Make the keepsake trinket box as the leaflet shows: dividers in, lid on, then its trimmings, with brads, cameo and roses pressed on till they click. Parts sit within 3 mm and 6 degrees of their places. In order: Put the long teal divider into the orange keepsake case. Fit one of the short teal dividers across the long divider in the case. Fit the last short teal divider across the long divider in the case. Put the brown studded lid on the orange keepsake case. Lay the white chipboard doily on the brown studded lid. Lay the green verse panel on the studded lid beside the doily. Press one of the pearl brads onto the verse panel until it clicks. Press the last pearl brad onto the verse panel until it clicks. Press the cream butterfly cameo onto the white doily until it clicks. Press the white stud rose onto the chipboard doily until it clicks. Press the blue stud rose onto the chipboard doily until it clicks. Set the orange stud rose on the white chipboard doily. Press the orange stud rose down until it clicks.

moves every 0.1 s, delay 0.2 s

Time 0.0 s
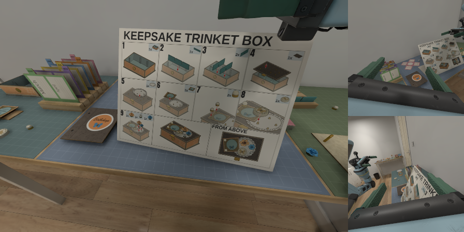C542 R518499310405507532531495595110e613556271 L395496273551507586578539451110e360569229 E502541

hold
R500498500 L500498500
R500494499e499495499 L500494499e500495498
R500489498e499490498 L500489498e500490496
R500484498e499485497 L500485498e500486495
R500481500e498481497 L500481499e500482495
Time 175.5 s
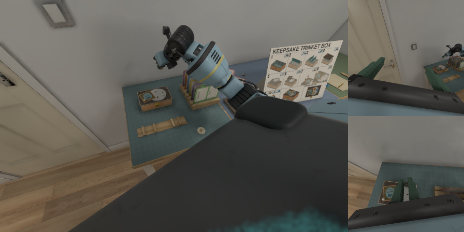C553 R481586388458573553578499563013e566582329 L378496219490506599592539507110e382568155 E466553

R461533485500494501500
R462531485500494500500
R465530486500494500500
R470525488500495500500
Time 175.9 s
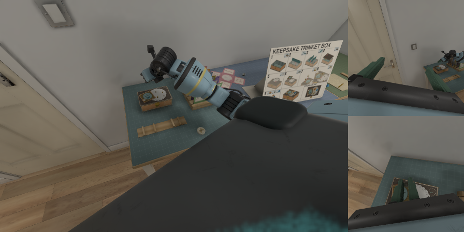C553 R464600382452573549571500570013e557588326 L378496219490506599592539507110e382568155 E466553

R477520490500496500500
R487511495
hold
hold
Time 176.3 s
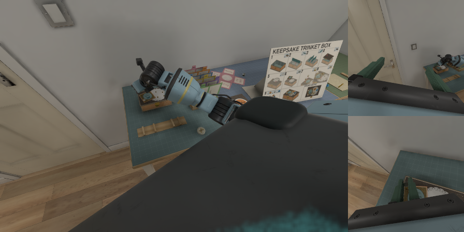C553 R452610377449573545566500575013e548591323 L378496219490506599592539507110e382568155 E466553

hold
hold
R500502499
R501504498
R502506497
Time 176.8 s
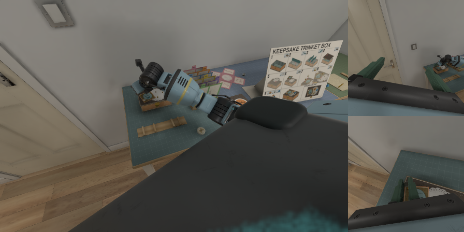C553 R451611377449573545566500575013e548591322 L378496219490506599592539507110e382568155 E466553

R502506497
R501505497
R501504497499500501500
R501503498
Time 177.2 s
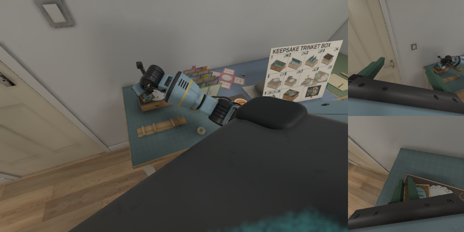C553 R452613376449573545567500575013e549593322 L378496219490506599592539507110e382568155 E466553

R501501500500500500500
hold
hold
R500501500
R500502500
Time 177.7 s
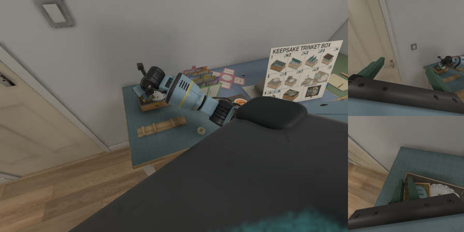C553 R452614375449573545567501575013e549593321 L378496219490506599592539507110e382568155 E466553

R499504500
R499504500
R500505500
R500507500
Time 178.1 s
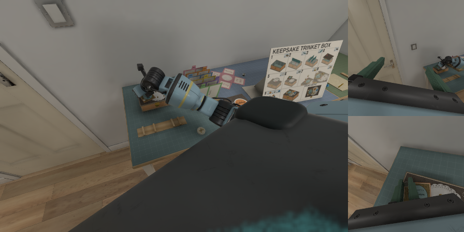C553 R452615375449573545567501575013e549594321 L378496219490506599592539507110e382568155 E466553

R500508500
R500512500
R500515500
R500518501
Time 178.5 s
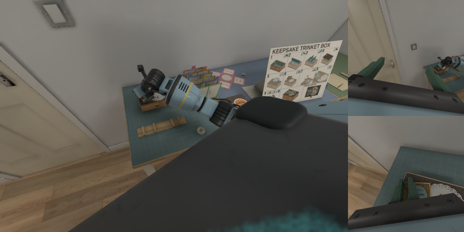C553 R452616376448572546566501575013e549594321 L378496219490506599592539507110e382568155 E466553

R500520501
R500521501
hold
hold
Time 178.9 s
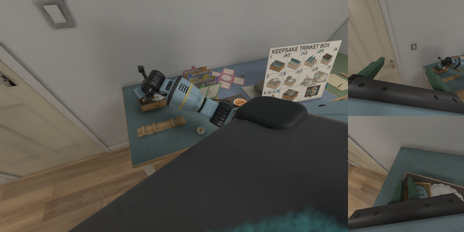C553 R452616376447571547566501575013e549595321 L378496219490506599592539507110e381569156 E466553

hold
hold
R501516500
R501514500
R501511500
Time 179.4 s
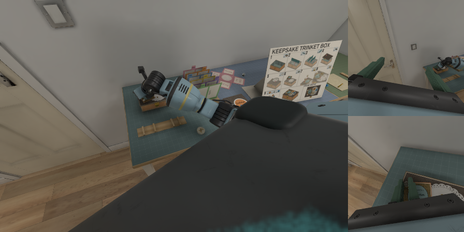C553 R452617376447571547566501575013e550595321 L378496219490506599592539507110e381568156 E466553

R501508500
R501505500
R501502500
R501500500
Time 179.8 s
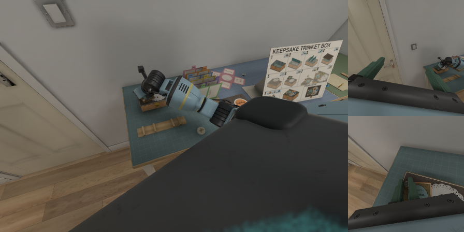C553 R452617376448572546566501575013e550595320 L378496219490506599592539507110e382568155 E466553

R501498500
hold
R500498500
hold
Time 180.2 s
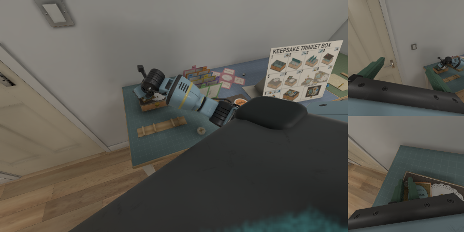C553 R452616375449573545567501575013e549594321 L378495219490506599592539507110e382568155 E466553

hold
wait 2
R500501500
R500502500
R500503499
